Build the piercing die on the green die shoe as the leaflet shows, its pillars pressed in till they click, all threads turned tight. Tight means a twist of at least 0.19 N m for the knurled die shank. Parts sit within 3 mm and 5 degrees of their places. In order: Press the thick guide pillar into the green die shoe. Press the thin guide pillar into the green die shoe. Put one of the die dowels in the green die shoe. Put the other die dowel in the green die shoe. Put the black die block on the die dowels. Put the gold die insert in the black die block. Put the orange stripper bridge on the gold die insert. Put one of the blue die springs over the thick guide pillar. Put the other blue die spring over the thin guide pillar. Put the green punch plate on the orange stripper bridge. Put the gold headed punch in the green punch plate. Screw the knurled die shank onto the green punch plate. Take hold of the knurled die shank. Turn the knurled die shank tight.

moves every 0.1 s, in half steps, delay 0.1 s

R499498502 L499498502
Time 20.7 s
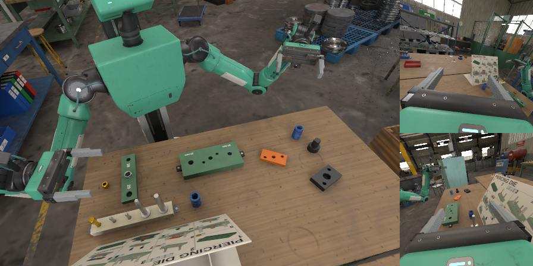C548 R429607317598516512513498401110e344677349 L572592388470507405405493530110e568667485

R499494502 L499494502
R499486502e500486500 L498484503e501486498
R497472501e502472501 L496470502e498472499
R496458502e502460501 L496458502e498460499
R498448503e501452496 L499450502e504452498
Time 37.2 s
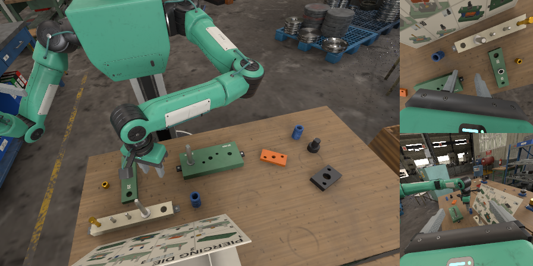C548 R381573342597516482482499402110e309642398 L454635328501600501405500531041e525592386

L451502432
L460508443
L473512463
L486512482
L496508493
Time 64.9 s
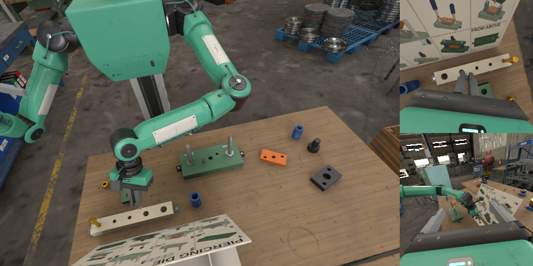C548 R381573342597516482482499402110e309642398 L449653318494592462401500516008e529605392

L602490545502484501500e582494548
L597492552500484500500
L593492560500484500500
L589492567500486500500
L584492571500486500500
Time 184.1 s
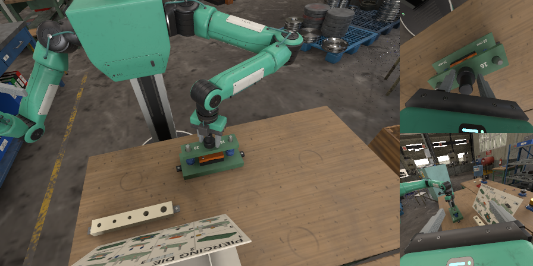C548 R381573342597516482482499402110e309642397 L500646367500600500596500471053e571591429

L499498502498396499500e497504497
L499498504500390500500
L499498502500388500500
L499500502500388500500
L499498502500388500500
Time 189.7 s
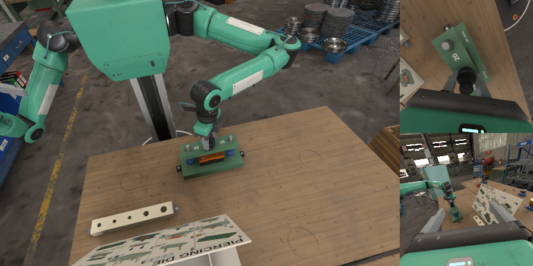C548 R381573342597516482482499402110e309642398 L500646367500600499563501578042e570594429

L501500502500612500500
L501500502501612498500e500484494
L501500502501614498500
L501500502500606500500
L501500502501592498500
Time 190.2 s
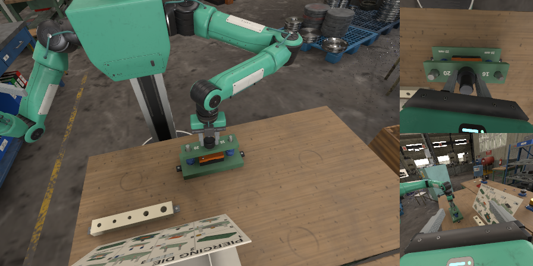C548 R381573342597516482482499402110e309642398 L500647367500600499599500486042e571591429

L501500502501566498500
L501500502500532500500
hold
hold
L501498502500498500512
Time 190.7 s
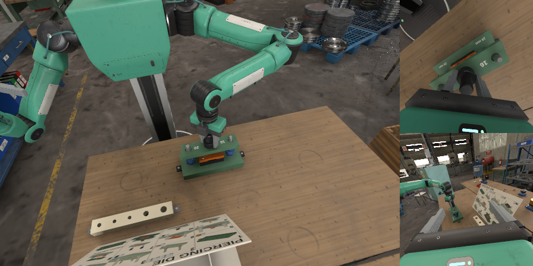C548 R381573342597516482482499402110e309642398 L500647367500600499586499450042e571590429

hold
L499498502500500500500
hold
L499498502500494500500
L499500502500468500500
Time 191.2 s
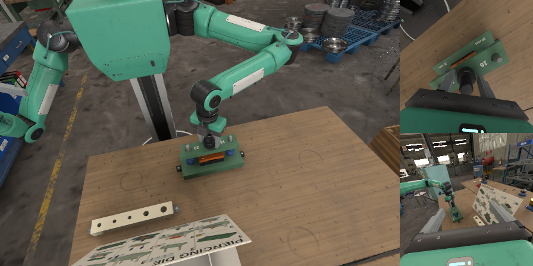C548 R381573342597516482482498402110e309642398 L500647367500600499587499450054e571590428

L499500502500436500500
L499498502498410499500
L501498502498396499500
L499498502500390500500
L499498502500388500500e499506498
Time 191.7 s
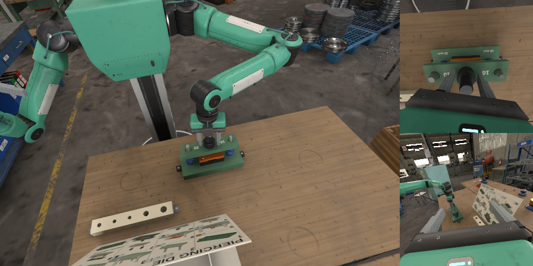C548 R381573342597516482482498402110e309642398 L500647367501600499596500529054e570593429

L499498502500388500500
L501498502500388500500
L499498502498386499500
L499500502498386499500
L499500502500388500500
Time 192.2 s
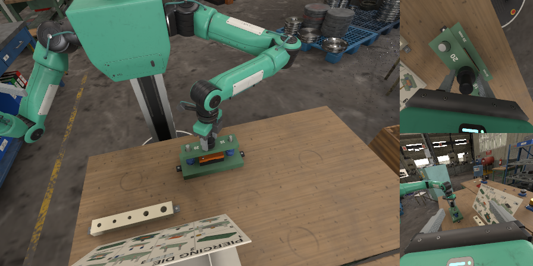C548 R381573342597516482482498402110e309642397 L500647367501600499524501597054e570595429

L499498502500388500500
L499498502498386499500
L499498502498388499500e499508502
L501500502499388502500
L501498502500388500500
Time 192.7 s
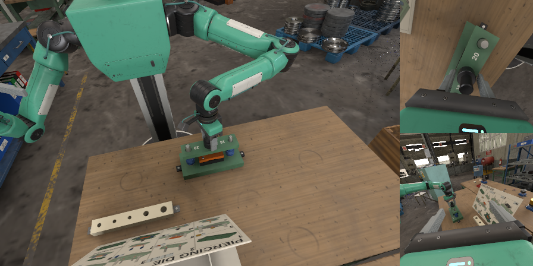C548 R381573342597516482482499402110e309642398 L500647367501600499437501577054e569598430

L501498502500388500500
L499498502498386499500
L499500502498386499500
L499500502500388500500
L499498502500388500500e497506497
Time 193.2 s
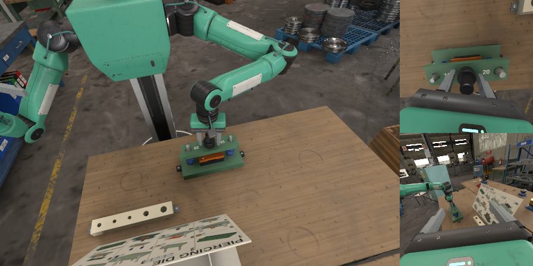C548 R381573342597516482482499402110e309642398 L500647367500600499401500485054e569602430

L499498502500388500500
L499498502500388500500
L501500502500388500500
L501498502500388500500
L499498502500390500500
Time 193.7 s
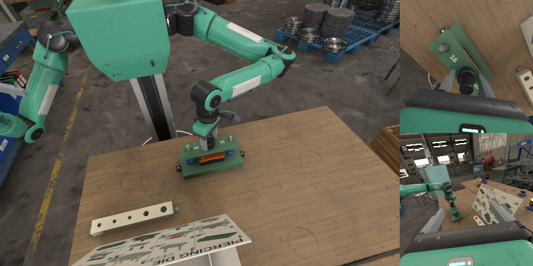C548 R381573342597516482482499402110e309642398 L500647367500600499472499404054e568605431

L499498502500400500500
L499498502500418500500
L499498502500452500500
hold
hold
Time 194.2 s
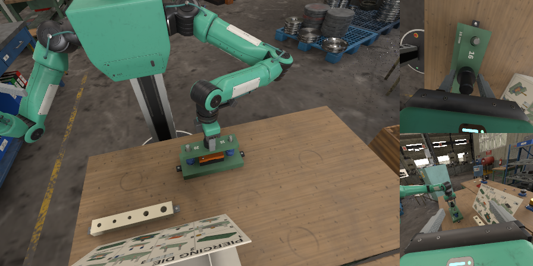C548 R381573342597516482482498402110e309642398 L500646367500600499530499405054e567608431

hold
L501500502500500500484
hold
hold
L499498502
L499498502498518499500
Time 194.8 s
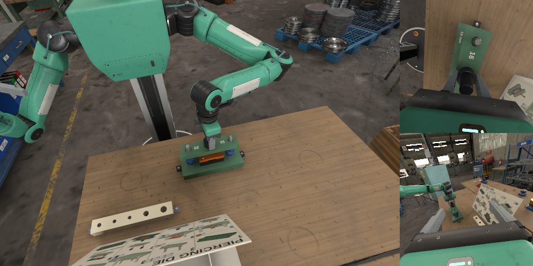C548 R381573342597516482482498402110e309642398 L500647367500600500530500405042e567608431

L499498502498548499500
L499498502501576498500
L499498502501596498500
L499498502500606500500
L499498504500610500500
